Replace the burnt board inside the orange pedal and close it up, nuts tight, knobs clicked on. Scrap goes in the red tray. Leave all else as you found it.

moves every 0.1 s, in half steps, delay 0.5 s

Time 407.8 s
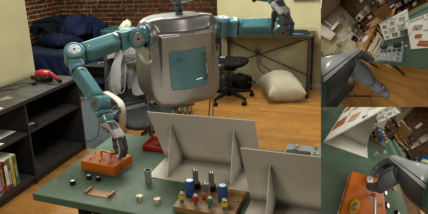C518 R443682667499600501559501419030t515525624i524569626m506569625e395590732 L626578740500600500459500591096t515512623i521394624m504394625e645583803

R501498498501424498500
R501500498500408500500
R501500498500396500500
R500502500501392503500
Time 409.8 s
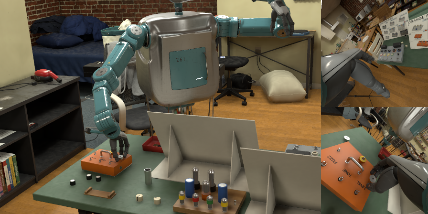C518 R444686667499600500544500590030t515525624i524569626m506569625e431614707 L626578740500600500459500591096t515512623i521394624m504394625e645582803

R500500500500514500500t501507498i499496499m500497499
R500502500500548500500t501512496i499494498m500496498e465498518
R500502500500584500500t501509497i499495498m500497498
R497500501498602499500t502507498m500498499
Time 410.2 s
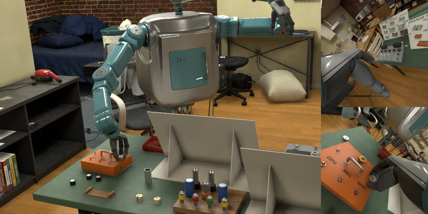C518 R444686667499600500546500589020t515529625i524564626m506564625e431614708 L626578740500600500459500591096t515512623i521394624m504394625e645582803

R497500501498606499500t503509498
R497500501498608499500i499495499m500496499
R498500499498608499500t503510497e418454567
R500500500498608499500
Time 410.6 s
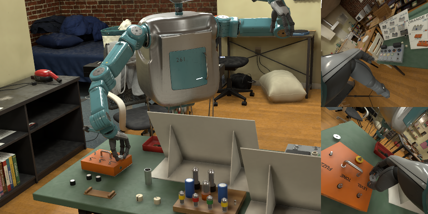C518 R444686667499600500566500575017t514531624i524563625m506563625e428614709 L626578740500600500459500591096t515512623i521394624m504394625e645582803

R499500502498602499500i499494498
R499500502498578499500
R500500500498552499500
R500500500498538499500
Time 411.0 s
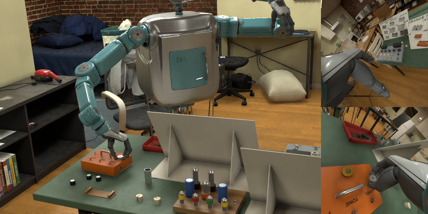C518 R443686667498600500600502497017t515531624i524563625m506563625e405609727 L626578740500600500459500591096t515512623i521394624m504394625e645582803

R499500502500534500500
R499500502500534500500t502506499i499496499m500498499
R499500502500534500500t502507499i499495499m500497499
R499500502500536500500t502506499i499496499m500498499
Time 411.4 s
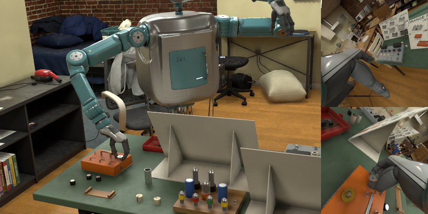C518 R443686667499600500581501442017t515531624i524563625m506563625e397597732 L626578740500600500459500591096t515512623i521394624m504394625e645582803

R502500501500538500500i499495499m500497499
R502500501500538500500t502508497m500496498
R500500500500538500500t502509497i498494498e496520516
R500500500500538500500m499495498
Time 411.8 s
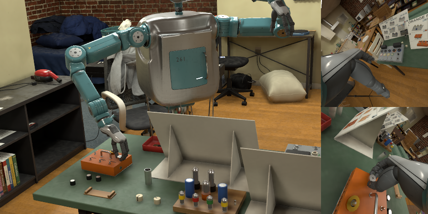C518 R443686667499600500564501423018t515531624i524564625m506564625e396594732 L626578740500600500459500591096t515512623i521394624m504394625e645582803

R500500500500546500500
R500500500500572500500
R500500500498596499500
R498500499497606501500
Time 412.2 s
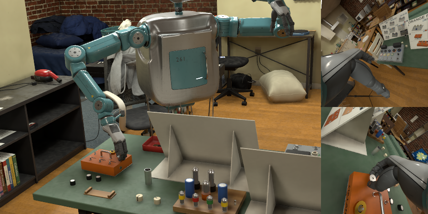C518 R443686667499600501541501409018t515531624i524563625m507564625e396595734 L626578740500600500459500591096t515512623i521394624m504394625e645582803

R500498500499594502500
R502498501499554502500
R500498500500518500500m500498499
Rt501506498i500495499m501499499
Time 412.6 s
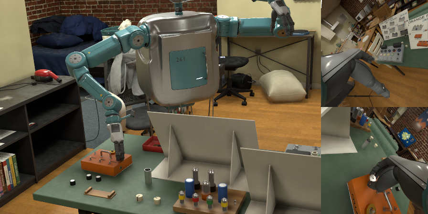C518 R444686667500600501491501400017t515531624i524564625m506563625e397607738 L626578740500600500459500591096t515512623i521394624m504394625e645582803

hold
Rt501504499i500497499
R500498500499498502500t500501500i499499500m499499500
R500496500500496500500t500499500i499501500m499500500
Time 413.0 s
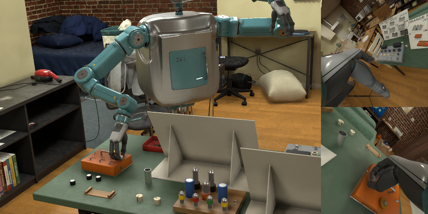C518 R444686668500600500450500414017t515531624i523564625m506562625e405621739 L626578740500600500459500591096t515512623i521394624m504394625e645582803

R500490500502492501500i499502500m499502500
R500484500502484501500t500499500i500502500
R500484500500474500500t500498500i500503500m500503500
R499486502500458500500t500497500m500504500
R499492502500428500500t500497500i500502500m501504501
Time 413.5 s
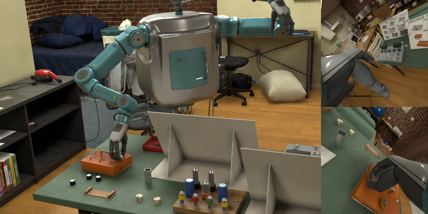C518 R444686667500600500450500413019t516530624i524564625m506563624e405621739 L626578740500600500459500591096t515512623i521394624m504394625e645582803

R500498500501408498500t500497500i500502500
R500500500501412498500
R500500500503422499500m500501500
R500500500503432499500
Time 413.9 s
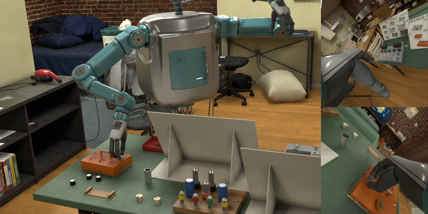C518 R444683667499600500464500407023t515528624i524567625m505565624e400613739 L626578740500600500459500591096t515512623i521394624m504394625e645582803

R498500499501446498500e503468481
R496500498499458497500
R496498498500464500500
R500500500500464500500
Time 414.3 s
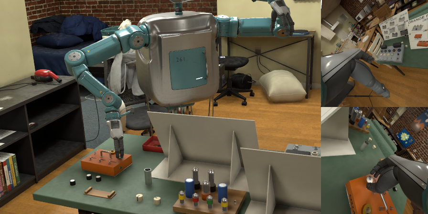C518 R443683668499600500525501403029t515525624i524569625m506569625e395595735 L626578740500600500459500591096t515512623i521394624m504394625e645582803

R500500500500462500500
R500502500500458500500
R503500499500446500500
R503500499500436500500
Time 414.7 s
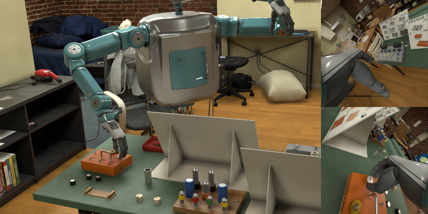C518 R443682667499600500559501419030t515525624i524569625m506569625e395591732 L626578740500600500459500591096t515512623i521394624m504394625e645582803

R503498499501426498500e526550482
R500500500500412500500
R501500498500398500500
R500502500502392501500
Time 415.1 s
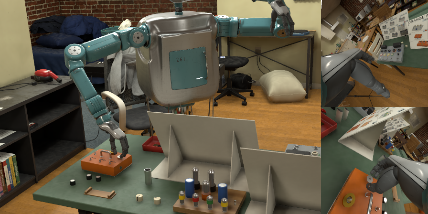C518 R443683667499600500580501440030t515525624i524569625m506569625e397595732 L626578740500600500459500591096t515512623i521394624m504394625e645582803

R500502500501392503500
R500502500501392503500
R500502500501398503500
R501508498501422503500
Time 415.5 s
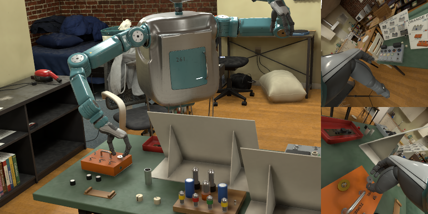C518 R443682667500600499600500495030t515525624i524569625m506569625e405607726 L626578740500600500459500591096t515512623i521394624m504394625e645582803

R498516499500448504500
R498518499500470504500
R498514499501484503500
R500508500
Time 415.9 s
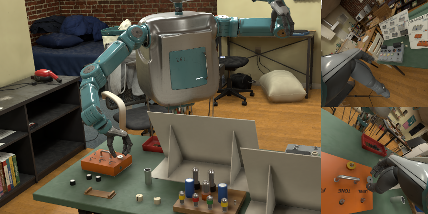C518 R444683667501600500573499568030t515525624i524569625m506569625e423613712 L626578740500600500459500591096t515512623i521394624m504394625e645582803

R500504500499498502500
hold
hold
R498500499500502500500t500502500i500497500m500497500
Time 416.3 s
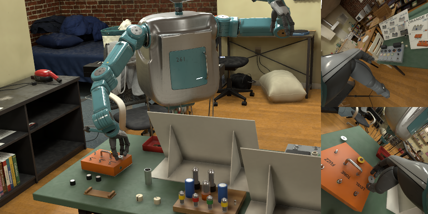C518 R444685667500600500545500589030t515525624i524569625m506569625e432613707 L626578740500600500459500591096t515512623i521394624m504394625e645582803

R500500500500504500500t500504500i500495500m500495500
R500500500i500495500
R500500500500504500500t500503500i500495500m500495500
R500500500500506500500t500503500i500495500m500495500
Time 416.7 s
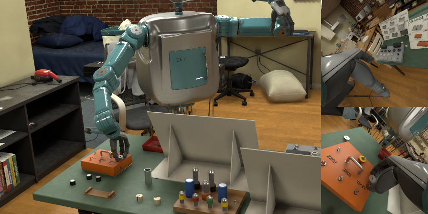C518 R444686667500600500544500590030t515525624i524569625m506569625e432614707 L626578740500600500459500591096t515512623i521394624m504394625e645582803

R500500500500512500500i500499500
R498500499500546500500t499500500i500498499m500500499
R497502501499584502500t500505499i499496499m500498499e430500541
R497502501500604500500t501509498i499494498m500496498
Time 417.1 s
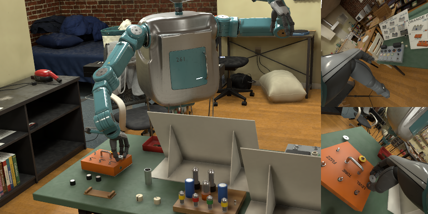C518 R444686667500600500545500589023t515528624i524565625m506565625e431614707 L626578740500600500459500591096t515512623i521394624m504394625e645582803

R497500501498608499500t502511497m500494497
R498500499498608499500i499494498m500492497
R498500499498608499500e417456569
R496500498498608499500
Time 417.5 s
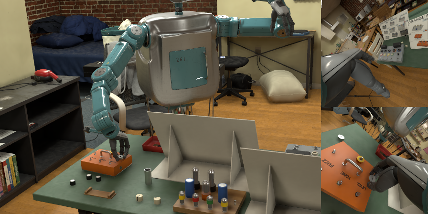C518 R444686667499600500566500575020t515528624i524563625m506563625e424614712 L626578740500600500459500591096t515512623i521394624m504394625e645582803

R496500498498602499500m499493498
R498500499498578499500
R497500501498552499500
R496500500498540499500
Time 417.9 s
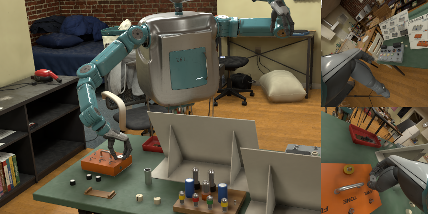C518 R444686667499600500599501516017t515531624i524561625m507563625e409612723 L626578740500600500459500591096t515512623i521394624m504394625e645582803

R496500500500536500500
R497500501500536500500
R497500501500536500500
R497500501500536500500
